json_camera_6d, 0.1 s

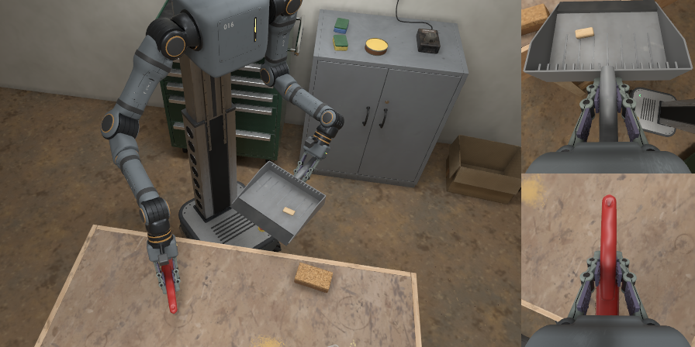R -256 317 1260, 12 94 32, -97 18 -19, 20. L 139 15 1566, -47 87 18, -77 -50 39, 20. Camera 1299, 3 -64 -76
{"right": {"position": [-0.256, 0.317, 1.260], "rotation": [0.233, 0.291, -0.928, -0.966, 0.182, -0.186], "gripper": 0.020}, "left": {"position": [0.139, 0.015, 1.566], "rotation": [-0.428, -0.043, -0.903, -0.774, -0.497, 0.391], "gripper": 0.020}}

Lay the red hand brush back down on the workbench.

{"right": {"position": [-0.317, 0.329, 1.263], "rotation": [0.143, 0.304, -0.942, -0.988, 0.092, -0.121], "gripper": 0.000}, "left": {"position": [0.139, 0.014, 1.566], "rotation": [-0.424, -0.051, -0.904, -0.774, -0.497, 0.391], "gripper": 0.000}}
